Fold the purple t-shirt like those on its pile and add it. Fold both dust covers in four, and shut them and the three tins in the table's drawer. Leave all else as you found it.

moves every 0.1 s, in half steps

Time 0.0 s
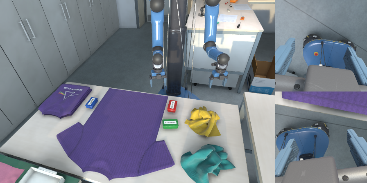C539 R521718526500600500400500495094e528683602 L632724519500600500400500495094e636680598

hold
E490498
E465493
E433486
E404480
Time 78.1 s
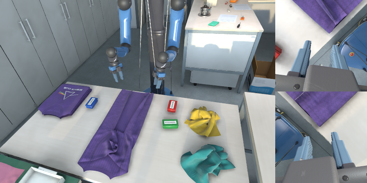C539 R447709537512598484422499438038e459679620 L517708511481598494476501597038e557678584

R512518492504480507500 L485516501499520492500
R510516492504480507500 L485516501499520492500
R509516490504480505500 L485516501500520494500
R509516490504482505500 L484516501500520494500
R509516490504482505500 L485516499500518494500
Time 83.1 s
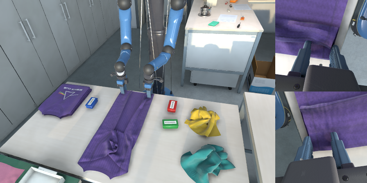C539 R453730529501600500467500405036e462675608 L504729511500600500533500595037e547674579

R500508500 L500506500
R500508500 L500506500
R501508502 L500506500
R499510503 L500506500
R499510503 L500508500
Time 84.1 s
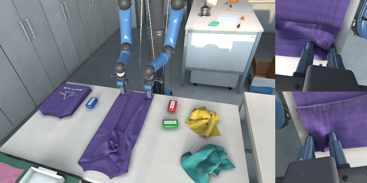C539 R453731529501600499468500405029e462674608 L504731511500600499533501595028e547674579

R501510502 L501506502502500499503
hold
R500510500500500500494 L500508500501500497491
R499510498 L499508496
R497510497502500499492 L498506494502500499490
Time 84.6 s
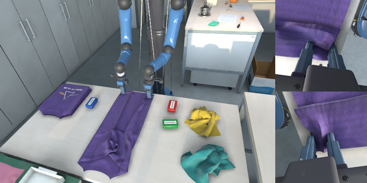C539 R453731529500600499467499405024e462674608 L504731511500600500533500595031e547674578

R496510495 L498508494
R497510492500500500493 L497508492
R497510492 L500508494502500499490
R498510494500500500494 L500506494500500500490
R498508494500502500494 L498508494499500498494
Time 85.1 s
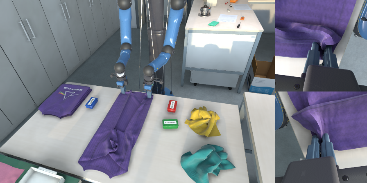C539 R453731527500600499468499405007e462674607 L504731510500600500533500595011e546673577

R498508494 L498508494501500497494
R497510492 L501508496502500499500
R496510493 L500508494
R496508493 L497508492
hold
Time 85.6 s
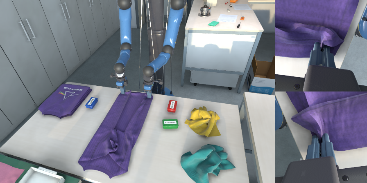C539 R452731526500600499467499406006e461673605 L503731508500600500532500595004e545673576

R499510496
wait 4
R499512498
hold
R499510498
hold
hold
R501502502 L503498501
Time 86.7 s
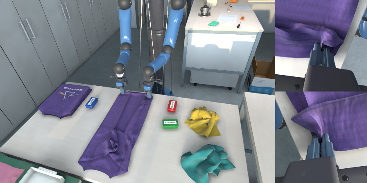C539 R452731526500600499467499406006e461673605 L503731508500600500532500595004e545672575

R500492506502498499500 L504490505
R503482509 L504480507
R505472513 L505472513
R505468515 L505470515
R505468515501500502500 L505470515
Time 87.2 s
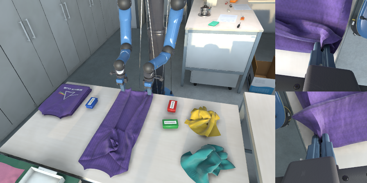C539 R453725529500600500468500405006e462674607 L504724511500600500532500595004e547674578

R504474511 L504474511
R503482508 L503480508
R502490506 L501490504
hold
hold
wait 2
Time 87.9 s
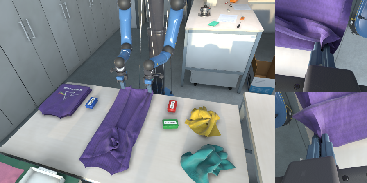C539 R454721530500600500468500405006e462675609 L505721512500600500532500595004e547674579

hold
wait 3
R503498509 L504498511
R507498521498500501500 L507498521
R510498528 L510498528498500501500
R511498532498500501500 L511496532496500501500
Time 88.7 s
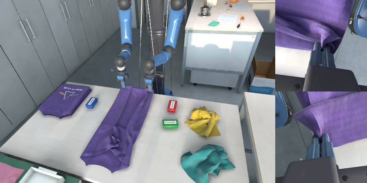C539 R455721534500600500468499405006e463676613 L506721516500600500532500595004e549676582

R512496534496500501500 L512496534496500501500
R513498538 L513498538496500501500
R514498540496500501500 L514500542
R514498542 L514498542496500501500
R516498545496500501500 L515496544
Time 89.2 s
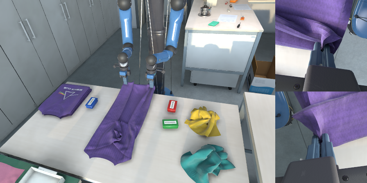C539 R458720544498600496467496406006e465680624 L510720527498600496532505595004e555680593

R516496547496500501500 L516498547496500501500
R517496549496500501500 L517498549496500501500
R517496549496500501500 L517496551496500501500
R517498551496498501500 L517496551496500501500
R517498551496498501500 L517498551496500501500
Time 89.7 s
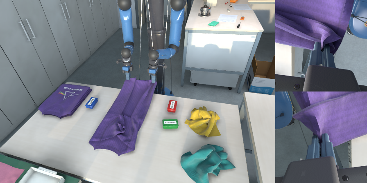C539 R463720558497600492468491406006e466683640 L514719540497600492532509594004e563683606

R517496551496500501500 L517498551496500501500
R517496551496500501500 L517498551494500502500
R517498551496500501500 L517498551
R517498549494500502500 L517496551496500501500
R516498547 L517496549496500501500
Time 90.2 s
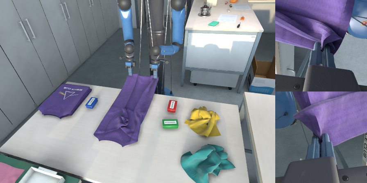C539 R468719572495599487468486406006e466683656 L519718555496599487532514594004e574683618

R516496547496500499500 L516498547496500501500
R516496545496500499500 L516498545496502501500
R515498544496500501500 L517498543496500501500
R514498542496500501500 L515498539496500501500
R513498538 L513498538
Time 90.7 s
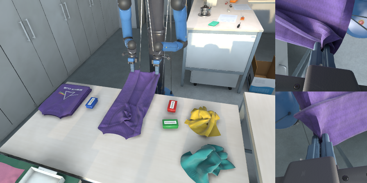C539 R472718585494598483468482407006e462680671 L524718567494598483532518593004e586680627

R512498534498500501500 L510498535498500501500
R510498530496500501500 L511498532496500501500
R509498526 L509498526
R506498523498500501500 L508498523498500501500
R505498513
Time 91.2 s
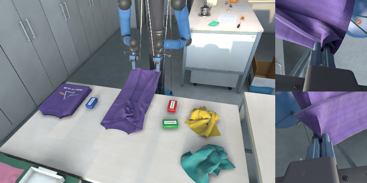C539 R475717592494598481468480407006e457677679 L526717575494598481532520593004e595677630

L501500504
R500500500
hold
hold
hold
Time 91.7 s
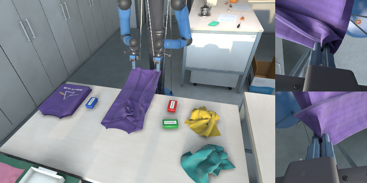C539 R475717593494598481468480407006e457677680 L526717576493598481532521592004e596677630

hold
hold
R497488491498500501500 L497490491498500501500
R493478479496500501500 L493478479496500501500
R490470472496500501500 L490470472496500501500
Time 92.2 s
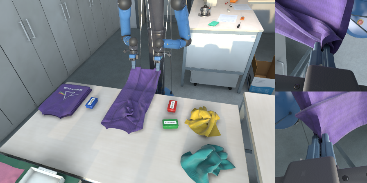C539 R474715591493598479468478408006e458678678 L526715574493598479532522592004e594678630

R489466468494500502500 L489464468494500502500
R490462463494500502500 L488460464494500502500
R489458462494500502500 L486458460494500502500
R485454456492500503500 L485456456492500503500
R482454453491500505500 L484454453491500503500
